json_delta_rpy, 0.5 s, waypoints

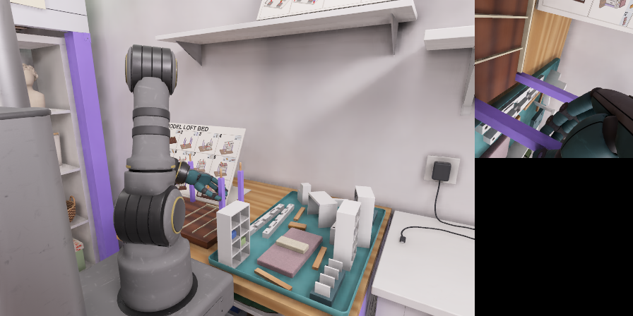R 366 72 121, 3 -87 -50, 100 5 -2, 12, tips 13 27 105, 20 52 106, 6 51 105. Base. Camera -252 -389 438, 81 53 -26, 54 -84 -2

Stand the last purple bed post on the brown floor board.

{"arm": {"position": {"x": 0.3, "y": 0.3, "z": -5.9}, "rotation": {"roll": 0.0, "pitch": 0.1, "yaw": 0.1}, "grip": 0.21, "thumb": {"thumb_x": -0.2, "thumb_y": -2.7, "thumb_z": 0.3}, "index": {"index_x": 0.0, "index_y": 3.1, "index_z": 0.0}, "middle": {"middle_x": 0.0, "middle_y": 3.1, "middle_z": 0.2}}}
